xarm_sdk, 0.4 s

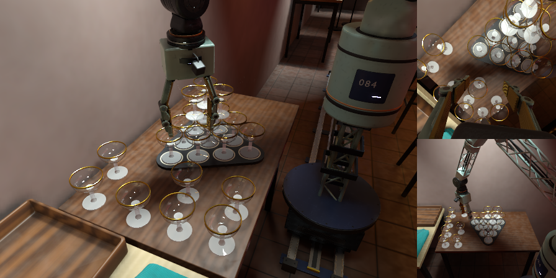R 649 -487 212, -4 -2 -100, -64 77 1, 106. Base. Camera 1268 -163 647, -75 -33 -57, -40 92 0
arm.set_servo_cartesian([648.7, -487.3, 212.1, 179.3, -2.5, -140.4])
arm.set_gripper_position(511)
base.move(0.0, 0.0, 0.0)

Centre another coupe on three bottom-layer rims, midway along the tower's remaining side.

arm.set_servo_cartesian([716.7, -468.1, 164.4, 180.0, -0.2, -140.3])
base.move(-0.1, 0.0, 0.0)
